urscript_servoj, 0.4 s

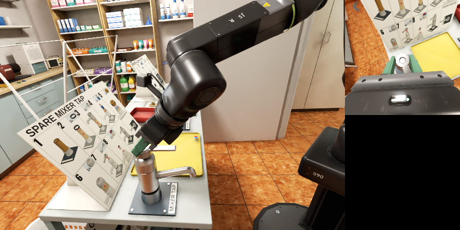R joints 30 41 67 146 -42 54, 638 -363 1052, 28 -59 -76, -90 -44 0, 39. Torso joints 478. Camera 793 -28 1308, -55 -71 -45, -77 64 -8
servoj([0.5184, 0.7136, 1.1714, 2.5467, -0.7269, 0.9427])
rq_move(165)
set_torso([0.478])

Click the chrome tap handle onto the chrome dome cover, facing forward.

servoj([0.5181, 0.7146, 1.1720, 2.5440, -0.7253, 0.9453])
rq_move(139)
